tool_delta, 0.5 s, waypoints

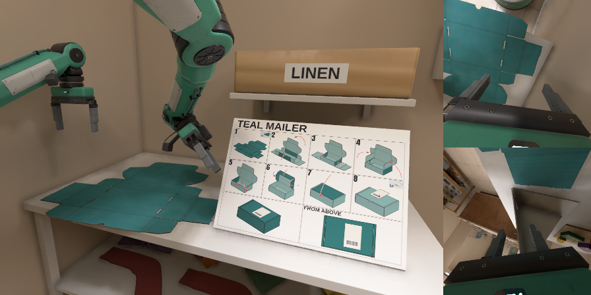R -22 237 687, 53 62 -58, 31 50 81, 50. L -443 157 803, 0 100 0, -98 0 18, 110. Base. Camera 377, 0 26 97, 100 -2 0

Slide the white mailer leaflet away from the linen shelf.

R497501569500500500484 L500500500
